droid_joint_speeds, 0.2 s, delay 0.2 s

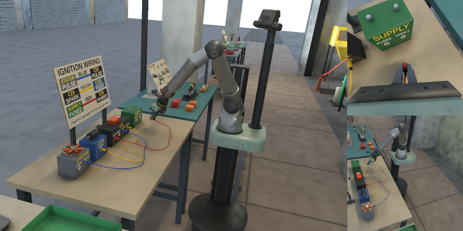R joints 31 27 -47 129 7 9 33, 123 -468 910, -18 -46 -87, -94 34 1, 11. Torso joints 496. Camera 1723 100 1585, -90 -25 -36, -29 96 6

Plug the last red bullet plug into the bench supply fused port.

[0.82, 0.07, 0.81, -0.23, -0.17, -0.11, -0.50, 1.00, 0.000]
